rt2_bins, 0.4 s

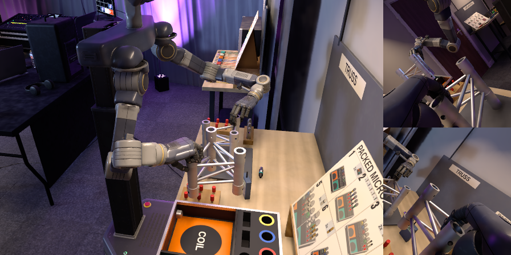R 339 -419 295, 35 37 -86, 61 61 51, 30, tips 15 22 124, 24 68 125, 5 65 125, -10 43 56, -22 42 51. L 442 78 178, -23 -41 -88, 43 77 -47, 35, tips 15 -18 124, 24 -69 125, 6 -68 126, -10 -42 56, -22 -42 51. Base. Camera 500 -1184 861, -18 85 -49, 98 20 -2

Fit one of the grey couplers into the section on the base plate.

0 128 128 128 128 128 128 214 128 128 128 128 128 128 128 128 128 128 128 128 128 128 128 128 127 135 128 128 128 90 128 137 128 128 117 128 128 115 127 128 130 132 128 129 132 128 128 128
